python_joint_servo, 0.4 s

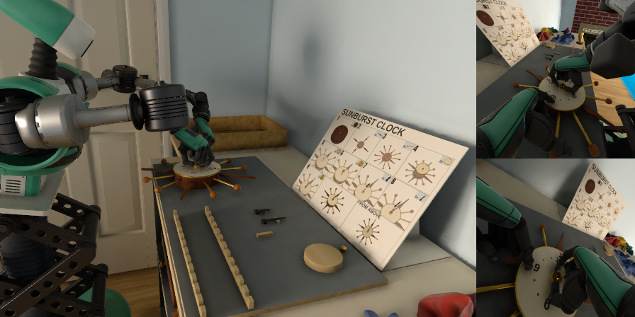R joints 113 18 -102 110 64 -98 121, 483 5 56, 0 0 -100, 88 -48 0, 10, tips 14 29 107, 19 63 109, 7 45 62, -10 43 56, -22 41 51. L joints 110 52 -107 90 144 -64 -25, 479 113 72, -59 -27 -76, -49 87 8, 62, tips 15 6 124, 16 -99 126, 6 -43 74, -10 -40 66, -22 -39 60. Torso joints 162. Base. Camera 291 -985 457, 30 89 -34, 95 -30 3
right.servo_j([1.969, 0.306, -1.775, 1.921, 1.110, -1.706, 2.107])
right.gripper.move(0.010)
right.move_thumb(0.014, 0.029, 0.107)
right.move_index(0.019, 0.063, 0.109)
right.move_middle(0.007, 0.045, 0.062)
right.move_ring(-0.010, 0.043, 0.056)
right.move_little(-0.022, 0.041, 0.051)
left.servo_j([1.920, 0.904, -1.874, 1.577, 2.518, -1.114, -0.438])
left.gripper.move(0.062)
left.move_thumb(0.015, 0.006, 0.124)
left.move_index(0.016, -0.099, 0.126)
left.move_middle(0.006, -0.043, 0.074)
left.move_ring(-0.010, -0.040, 0.066)
left.move_little(-0.022, -0.039, 0.060)
torso.move(0.162)
base.move(0.000, 0.000, 0.000)

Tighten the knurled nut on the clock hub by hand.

right.servo_j([1.967, 0.279, -1.776, 1.888, 1.141, -1.748, 2.164])
right.gripper.move(0.000)
right.move_thumb(0.020, 0.042, 0.100)
right.move_index(0.022, 0.046, 0.098)
right.move_middle(0.007, 0.045, 0.063)
right.move_little(-0.021, 0.041, 0.051)
left.servo_j([1.920, 0.896, -1.881, 1.572, 2.510, -1.115, -0.429])
left.gripper.move(0.063)
left.move_thumb(0.015, 0.005, 0.124)
left.move_index(0.012, -0.100, 0.125)
left.move_middle(0.006, -0.044, 0.075)
left.move_little(-0.021, -0.039, 0.060)
